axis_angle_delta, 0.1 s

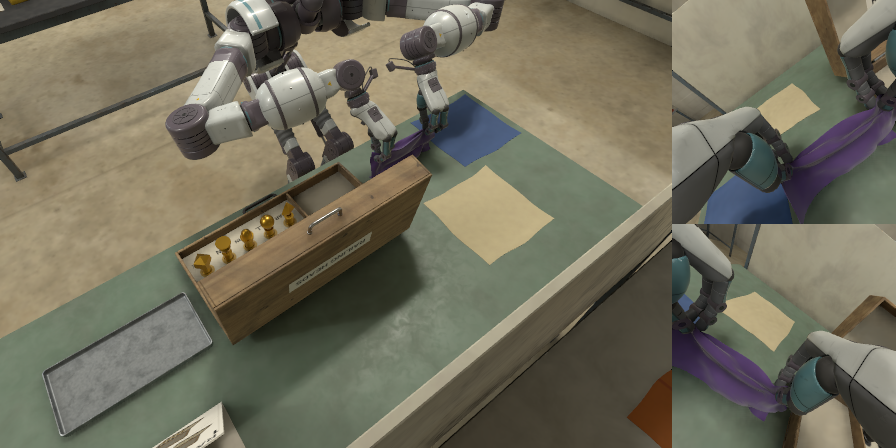R 676 -112 114, 1 0 -100, 100 8 1, 0, tips 22 49 152, 31 66 155, 6 63 153. L 677 84 113, 0 0 -100, -100 6 0, 0, tips 23 -50 152, 31 -69 154, 6 -66 153. Base. Camera 1421 -769 1056, -51 33 -79, 58 81 -4

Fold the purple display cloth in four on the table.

right position: 1.5 0.0 -1.6; rotation: 0.33 -0.94 -0.05 0.2; thumb: 0.2 2.2 -0.9; index: -0.2 -1.7 -0.7; middle: 0.0 -0.4 -0.2
left position: 1.5 -0.1 -1.6; rotation: -0.47 -0.87 -0.12 0.2; thumb: 0.1 -2.0 -0.8; index: -0.1 1.5 -0.6; middle: 0.1 0.5 -0.2
base: 0.0 0.0 0.0
